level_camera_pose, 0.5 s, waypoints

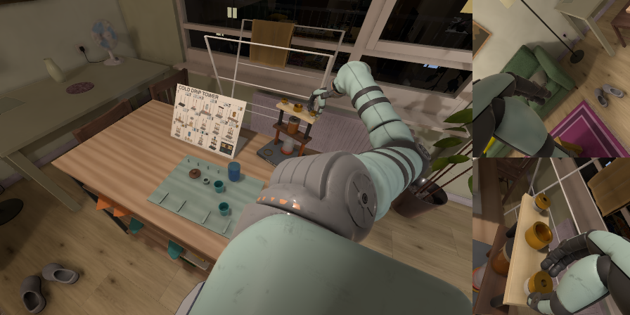R 305 414 651, 0 100 -1, -26 1 97, 30, tips 13 18 104, 21 60 105, 6 61 105. L -562 171 -151, 0 100 0, 89 0 -45, 81, tips 13 10 103, 18 -89 104, 3 -90 105. Base. Head -63 46. Camera 698, 0 72 70, 100 0 0
R576603413500600499474501597030t500500500i500500500m500500500 L360543212500600500589500455081t500500500i500500500m500500500 B500500500 E500500

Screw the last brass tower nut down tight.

R576603413500600500500500600020t499500500i499490500m500490500
